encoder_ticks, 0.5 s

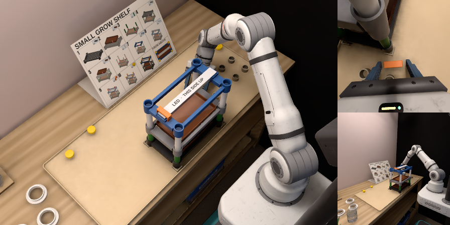R joints 23 49 93 24 62 30, 558 -127 29, -18 47 -87, 94 34 0, 68. Torso joints 481. Base. Camera -27 625 1286, 39 -40 -83, -71 -70 0
2313,2609,3106,2323,2750,2395,68,481,0,0,2048

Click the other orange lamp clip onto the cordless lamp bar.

2313,2614,3105,2324,2746,2394,37,481,0,0,2048
